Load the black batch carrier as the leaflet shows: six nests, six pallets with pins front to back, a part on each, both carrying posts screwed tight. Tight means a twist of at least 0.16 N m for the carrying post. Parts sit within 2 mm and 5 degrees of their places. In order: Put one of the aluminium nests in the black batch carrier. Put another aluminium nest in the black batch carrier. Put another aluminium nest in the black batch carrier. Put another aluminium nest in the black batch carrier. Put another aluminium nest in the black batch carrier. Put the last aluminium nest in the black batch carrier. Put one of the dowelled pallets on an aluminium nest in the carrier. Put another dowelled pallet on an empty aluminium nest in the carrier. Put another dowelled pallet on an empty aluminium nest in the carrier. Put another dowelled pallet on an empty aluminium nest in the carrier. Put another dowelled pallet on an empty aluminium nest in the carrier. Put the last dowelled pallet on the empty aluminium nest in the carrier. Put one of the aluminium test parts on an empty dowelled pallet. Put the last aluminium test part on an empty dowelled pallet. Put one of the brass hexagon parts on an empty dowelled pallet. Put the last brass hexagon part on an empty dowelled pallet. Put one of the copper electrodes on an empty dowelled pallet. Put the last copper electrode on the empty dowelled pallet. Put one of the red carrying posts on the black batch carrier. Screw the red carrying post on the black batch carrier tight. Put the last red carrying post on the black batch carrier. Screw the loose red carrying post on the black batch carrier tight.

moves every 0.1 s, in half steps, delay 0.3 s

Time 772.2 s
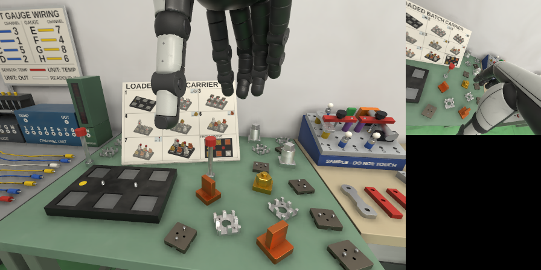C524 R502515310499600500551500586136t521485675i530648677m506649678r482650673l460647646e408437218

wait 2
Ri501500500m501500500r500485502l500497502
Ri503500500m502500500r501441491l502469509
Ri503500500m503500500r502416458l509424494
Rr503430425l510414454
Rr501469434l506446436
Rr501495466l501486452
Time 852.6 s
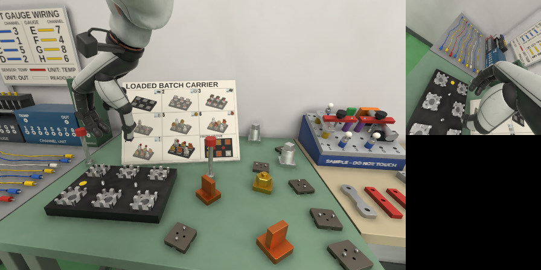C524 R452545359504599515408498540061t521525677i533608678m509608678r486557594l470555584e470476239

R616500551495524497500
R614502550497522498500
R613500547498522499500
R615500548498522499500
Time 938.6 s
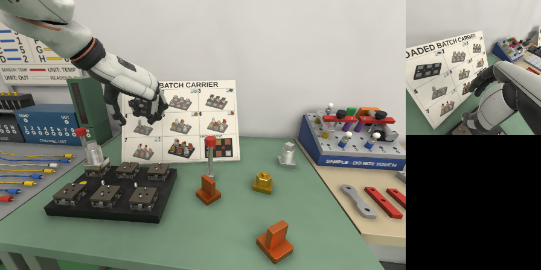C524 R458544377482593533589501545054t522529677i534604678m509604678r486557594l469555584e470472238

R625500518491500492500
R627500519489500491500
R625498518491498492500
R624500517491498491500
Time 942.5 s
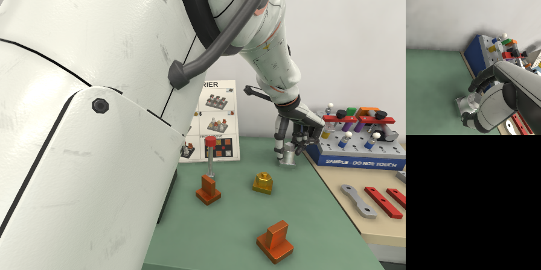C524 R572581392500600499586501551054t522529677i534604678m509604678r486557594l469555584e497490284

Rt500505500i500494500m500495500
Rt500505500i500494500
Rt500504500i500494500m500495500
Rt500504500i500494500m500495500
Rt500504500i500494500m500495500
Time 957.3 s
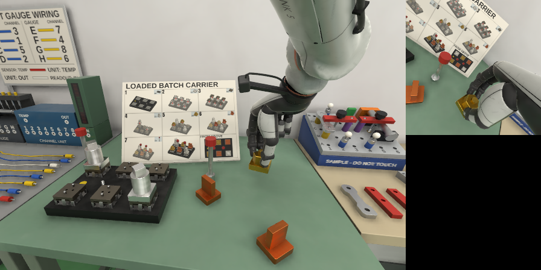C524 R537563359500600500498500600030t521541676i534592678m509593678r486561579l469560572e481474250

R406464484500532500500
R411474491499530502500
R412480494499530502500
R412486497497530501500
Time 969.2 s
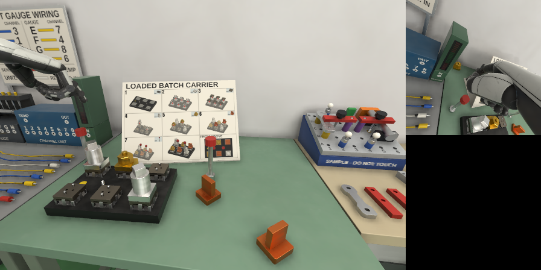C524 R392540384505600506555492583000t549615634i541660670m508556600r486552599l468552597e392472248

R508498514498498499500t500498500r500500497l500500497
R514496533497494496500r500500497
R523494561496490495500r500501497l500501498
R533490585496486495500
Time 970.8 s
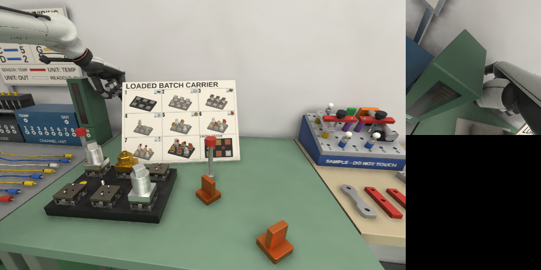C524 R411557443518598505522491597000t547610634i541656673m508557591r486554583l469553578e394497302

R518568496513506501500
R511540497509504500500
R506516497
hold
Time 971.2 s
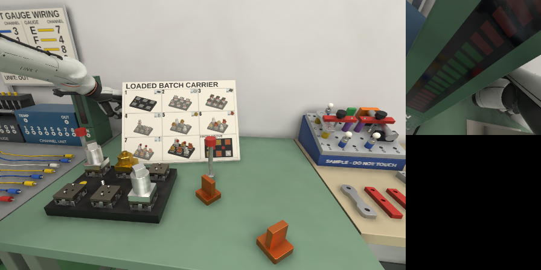C524 R415576444520597514526481595000t547610634i541656673m508557591r486554583l469553578e395496301

R501498498
hold
hold
hold
hold
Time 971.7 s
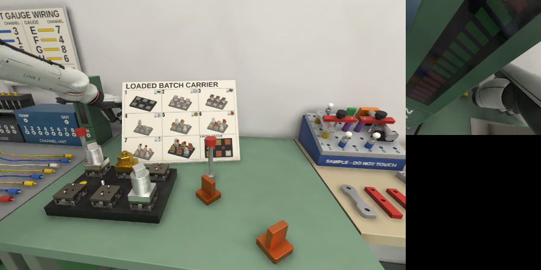C524 R416579444520597517528478594000t547610634i541656673m508557591r486554583l469553578e395496301

R502496497
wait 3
R501510503501502498500
R500520509
R500530509
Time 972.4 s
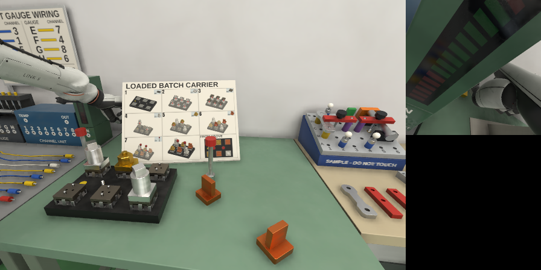C524 R416579444520596517527478594000t547610634i541656673m508557591r486554583l469553578e395496301

R501532507
R501532503
R499524497500500500500
R496510486497500501500
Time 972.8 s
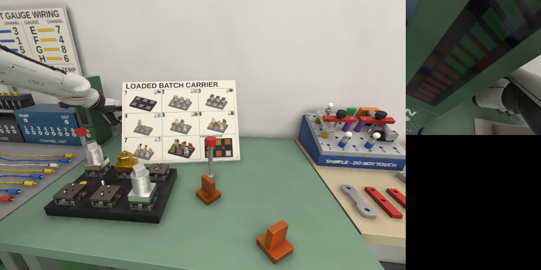C524 R416585446521596516528478593000t547610634i541656673m508557591r486554583l469553578e395498303

R493498475493500501500
R491490467488500500500i500498500
R488486461486498501500
R486484460483498502500i500496501
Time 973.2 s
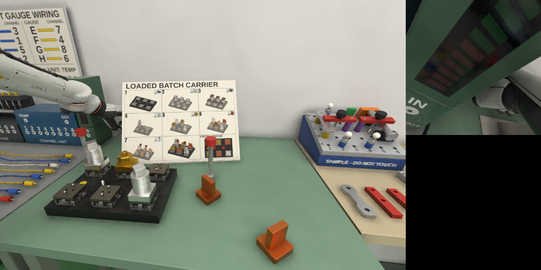C524 R416589444521597515528479594000t547610634i541659672m508557591r486554583l469553578e395499304

R485484462481498501500i500495502
R488486468483498502500
R492490473487500502500i500495502
R496494482493500501500i500495502
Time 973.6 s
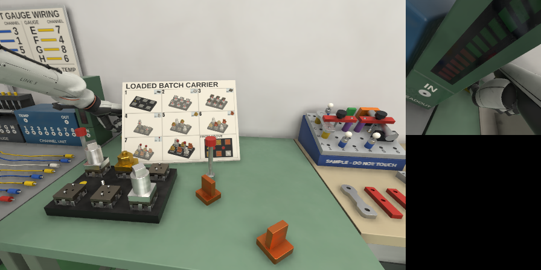C524 R412586435521598503527491596000t547610634i541658671m508557591r486554583l469553578e394496300

hold
R501498498i500496502
hold
R502498497
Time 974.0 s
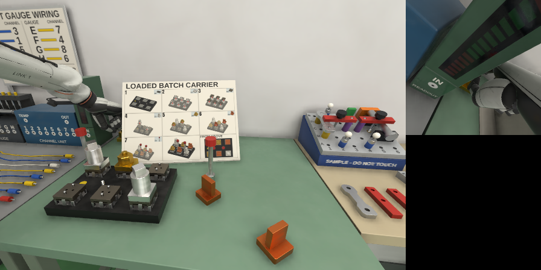C524 R411585431520598498527497596000t547610634i541656672m508557591r486554583l469553578e393495299

R500496488495500502500i499497501
R496492479490500501500
R491488472487500502500
R488486468486498501500
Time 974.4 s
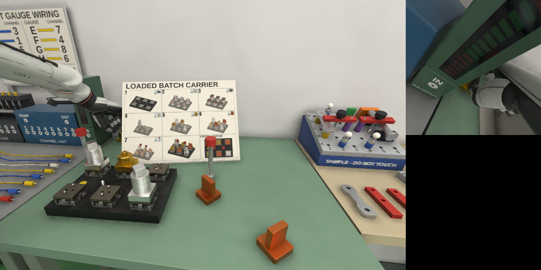C524 R411585431520598497527498596000t547610634i541656673m508557591r486554583l469553578e394495299

R489488471486498501500
R492488477488500500500
R497480489i500498500
R500468500
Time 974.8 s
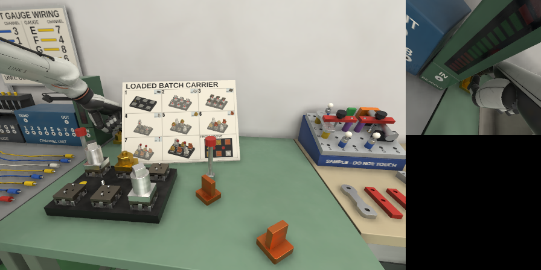C524 R409582424519597487526508596000t547610634i540655673m508557591r486554583l469553578e393494298

R500450509501496503500
R500434516505492507500i501501500
R500432528509488512500i501503500
R501436539511484518500
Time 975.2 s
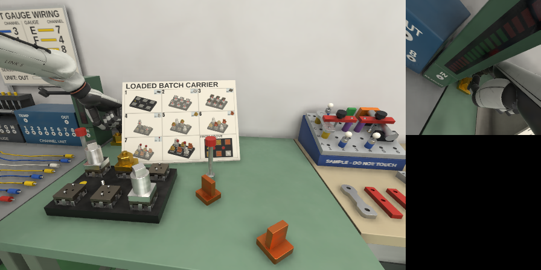C524 R408576424518597485525510596000t547610634i540653673m508557591r486554583l469553578e393493298

R501444544512482520500
R502450545513482521500
R501462535511486518500
R502476522508490511500
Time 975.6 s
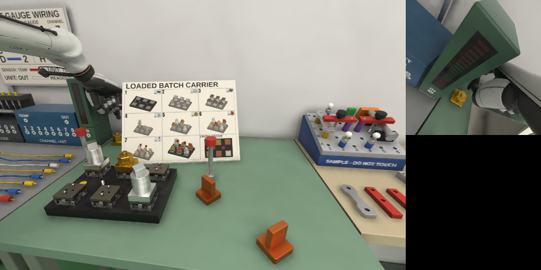C524 R407564431510599492515506599000t547610634i541656673m508557591r486554583l469553578e395494299

R500488509505496507500
hold
R503498499502500501500
hold
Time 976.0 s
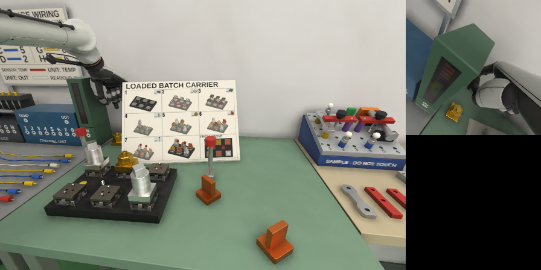C524 R406557439500600499505501600000t547610634i541656673m508557591r486554583l469553578e399498303

hold
Rt499500501
Rt499491512i498499501m500498506
Rt495460535i496497502m500500533r500500502
Rt487419544i494494504m500536574r500500503l501500502
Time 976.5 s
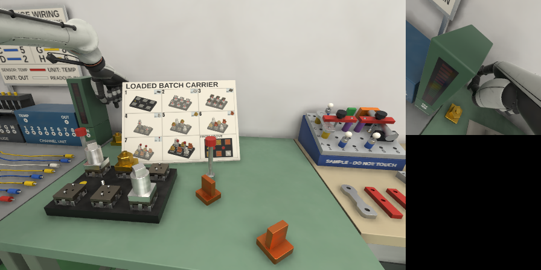C524 R406557439500600499505501600000t547610634i541656673m508557591r486554583l469553578e400498303

Rt483404531i494493504m501582576r500502507
Rt481420509i496495502m501579548r500501506l501502505
Rt486450495m501549512l500501504
Rt492475494m501524500r500501502l500501504
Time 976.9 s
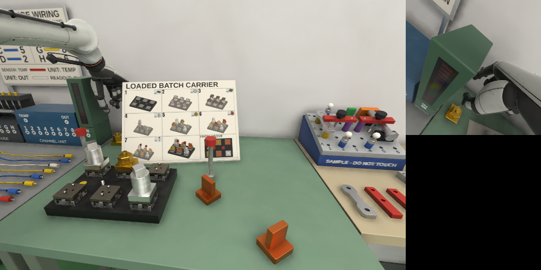C524 R406557439500600499505501600064t535535680i535651676m507590666r486554587l470553579e400498303

Rt497489497r500501502
Rl501501502
Rr500501502
R499500497t500507502i501501500m500497500r499501502
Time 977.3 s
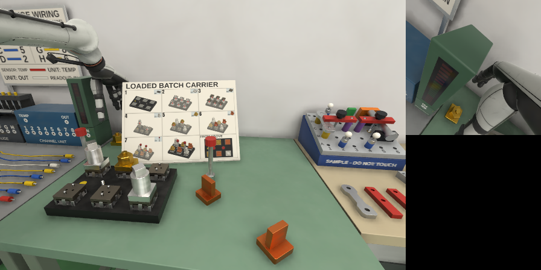C524 R406557439500600499505501600136t521485675i533643679m509647678r486555592l469555584e400498303

R500514496500502500500t500512502i501495500m500492500
R503530495t500512501i501492499m500488500
R505554496500504500500t500511500i500492499m500488500r500501500
R506568494t500509499i500492499m500488500
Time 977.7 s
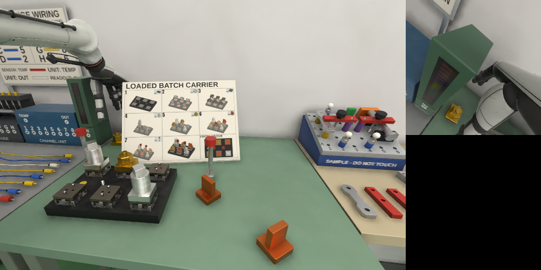C524 R406557439500600499505501600136t521488676i533644679m509647678r486556594l470555585e400498303

R503560495502504501500t500511500i500489500m500488500
R505538496502504501500t500511500i500488500m500488500
R504514497t500512500i500488500m500488500
Rt500510500i500488500m500488500
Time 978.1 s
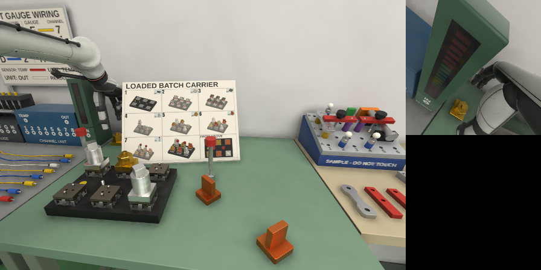C524 R407570438500600499507501600107t521503677i534631678m509631678r486557594l470556585e400498302

Rt500509500i500488500m500488500
Rt500510500i500488500m500488500
Rt500509500i500495500m500495500
Rt500508500i500495500m500495500
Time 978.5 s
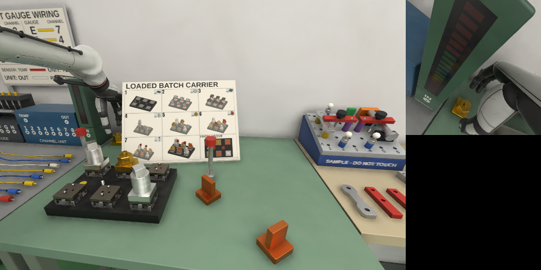C524 R408573438499600499509501600077t521517677i534615678m509616678r486557594l470556585e400498302

Rt500501500r500500499l500500499
Rt501507499i499492499m500492499r500500497l500500497
Rt500502500i500499500m500498500r500500501l500500499
R501504498t500508499i500497500m500497499r500500499
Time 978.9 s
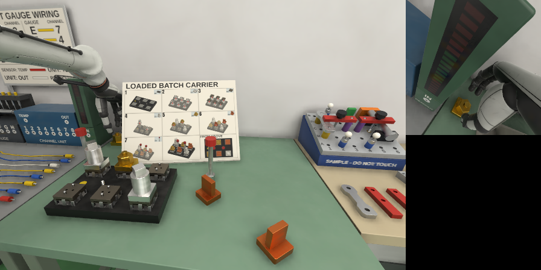C524 R408573438499600499509501600057t521527677i534605678m509606678r486557594l470556585e400498302

R501514498t499498500i500503500m500502500r500500502l501500501
R499530497
R499540497i500502500
R501540498500498500500
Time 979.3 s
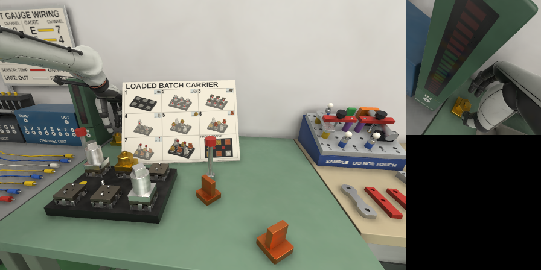C524 R408574438500600499509501600048t522532676i533602678m509602677r486557593l469556584e400498302

R501530498
R501516498
hold
hold
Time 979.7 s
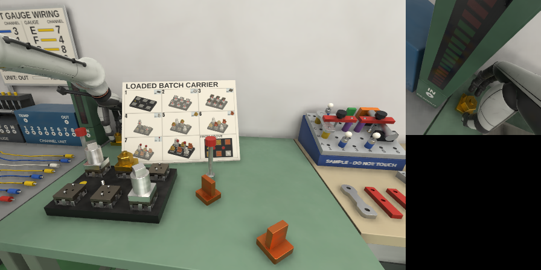C524 R407583438500600499508501600054t521529676i533604678m509604677r486557594l470556584e400499304

Rt500501500
Rt500505500i500496500m500496500
hold
Rt500504500i500496500m500496500
Rt500503500i500496500m500496500
Rt500503500i500496500m500496500
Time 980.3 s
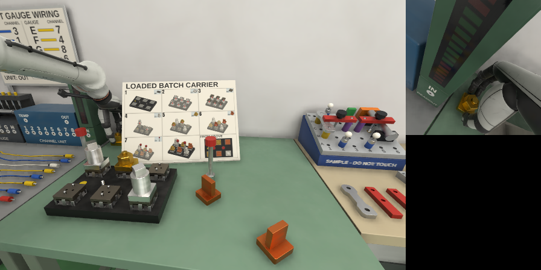C524 R407584438500600499508501600049t521531676i533602678m509602677r486557594l470556584e400499304

Rt500503500i500496500m500496500
Rt500503500i500496500m500496500
Rt500503500i500496500m500496500
Rt500503500i500496500m500500501
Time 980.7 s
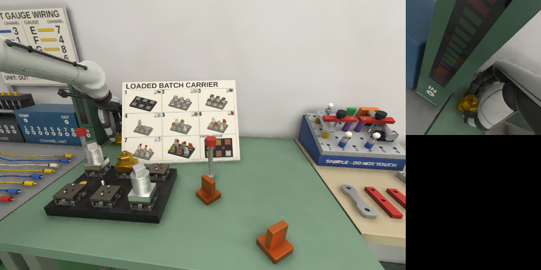C524 R407584438500600499508501600040t521535676i533597678m509596677r486557594l470556584e400499304

Rt500504500i500501500m500501500
Rt500499500i500499500m500499500
Rt501509498i499495499m500494498r500500498l500500499
Rt501518495i499489497m500489496r500500496l500500496
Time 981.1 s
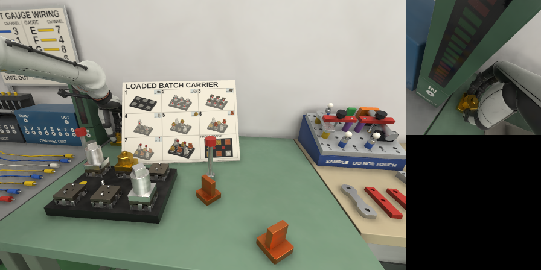C524 R407584438500600499508501600034t521538676i534593678m509595678r486557594l470556584e400499304

Rt502525493i498487496m499487495r500500496l501500496
Rr500500496l501501496
Rt502524493i498487497r500500496l501501496
Rm500488496r500500496
Rr500501496l500501497
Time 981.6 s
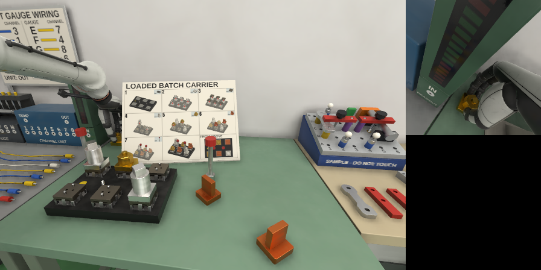C524 R407584438500600499508501600030t521541676i533592678m509593677r486557590l470556581e400499304

Rr500501496l500501497
hold
Rr499501496l500501497
R501486498
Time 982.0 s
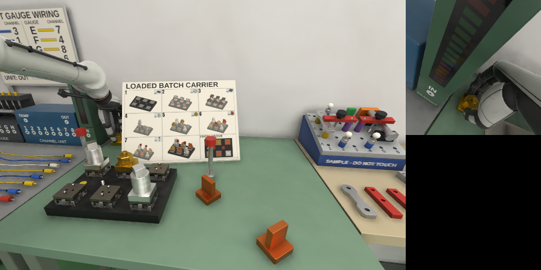C524 R407584438500600499508501600030t521541676i533592678m509593678r486557585l470557576e400499304

R501470498
R498436503497504498500r500502499l500501499
R493402508491510495500
R491378504490512494500
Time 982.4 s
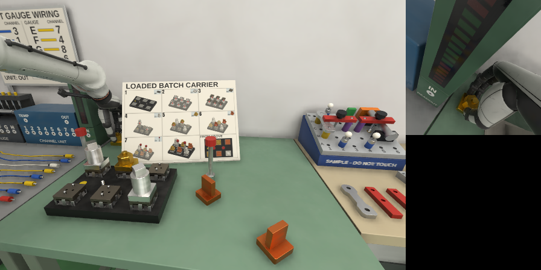C524 R407583438499600499508501600030t521541676i533592678m509593678r486558581l469559573e400499304

R493370496490510497500r499502499
R490370476492508498500
R483380452495504497500
R480404434
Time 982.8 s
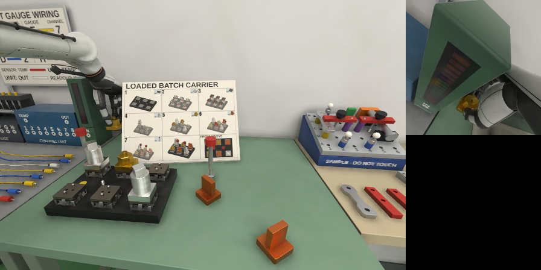C524 R406559438502600492516507598030t521541676i533592678m509592678r486560580l469559572e398502307

R485436420
R489460414498498499500
R491474406500496500500
R494484400
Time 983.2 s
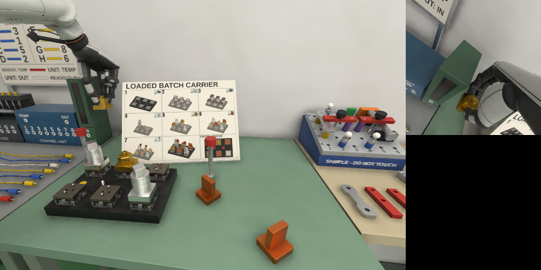C524 R403541428503600491518509598030t521541676i533592678m509592678r485561579l469560572e396496301

R498496393502498501500
R500504385501498503500
R503512380501496503500
R507522378
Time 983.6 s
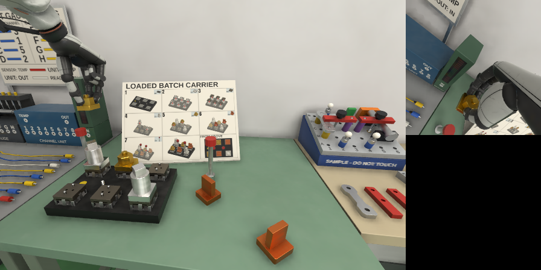C524 R401537407503600492516507598030t521541676i533592678m509592678r485561579l469560572e395481279

R511530378499498502500
R519540380501496503500
R526546388501496503500
R534554395501496503500
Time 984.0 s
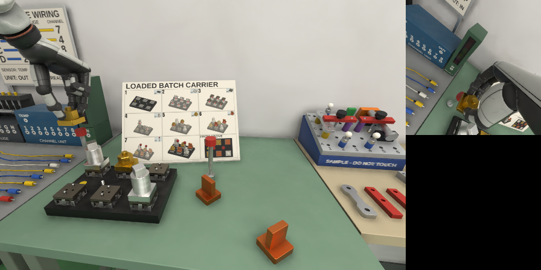C524 R402543378502600495514504599030t521541676i533592678m509592678r485561579l469560572e393472244

R542562400502496501500
R548562415
R544554433500498500500
R533538457
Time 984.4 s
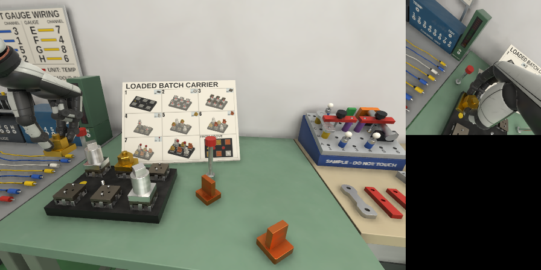C524 R408554357500600499510501599030t521541676i533592678m509592678r485561579l469560572e391473227

R520524477498498499500
R508508493
R503498499
hold
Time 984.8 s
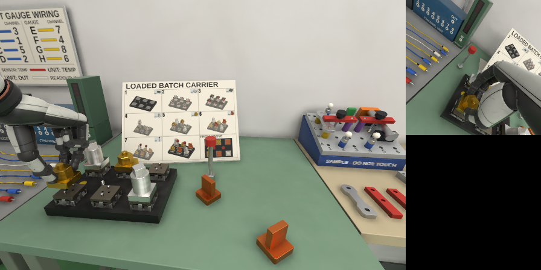C524 R416566344499600500509500600030t521541676i533592678m509592678r485561579l469560572e385475217

hold
hold
hold
R500496500
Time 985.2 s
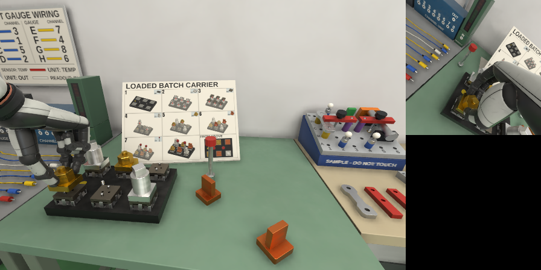C524 R417567344500600499509501600030t521541676i533592678m509592678r485561579l469560572e385475217

hold
R500496500
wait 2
R502502501
R501508503
R499508502
R500502500
R501500498
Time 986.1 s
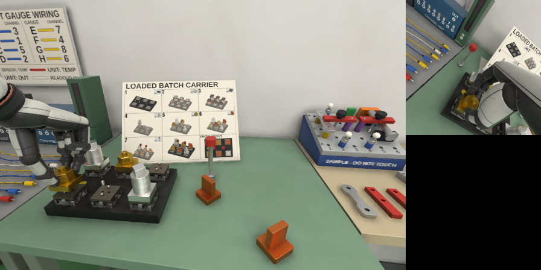C524 R417567344500600499509501600030t521541676i533592678m509592678r485561579l469560572e385475218

R501504498
R501510498
R500512500
R500508500
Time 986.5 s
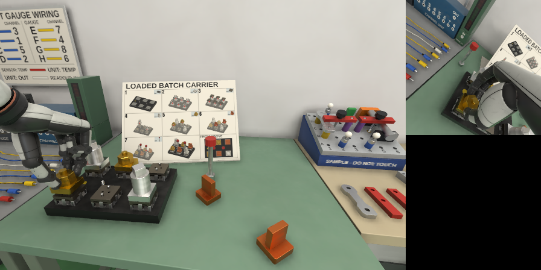C524 R417569344500600499509501600030t521541676i533592678m509592678r485561579l469560572e385475219

hold
hold
R501506498t501512497i499494498m500494498
R501504498t500499500i500499500m500499500
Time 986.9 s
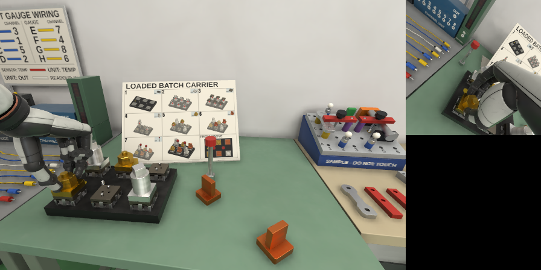C524 R417571345500600500509500600030t521540676i533592678m509592678r485561579l469560572e385475219

R498502499i500501500m500501500
R498500499t500499500i500502500m500502500
R501500498t500499500i500502500m500502500
Rt500498500i500503500m500503500
Rt500491500i500509500m500508500r500498505l501497503
Rt500491500i500509500m500509500l500498504
Rr501496506l501497508
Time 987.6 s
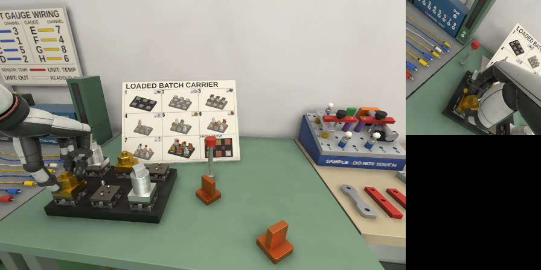C524 R416571345500600499509501600035t521538676i533594678m509595678r485561579l469560572e385475219

Rt500498500r500499507l501500505
R500496500r500499506l501500503
R500484500r500500506l501500502
R503466499r500500503l500500502
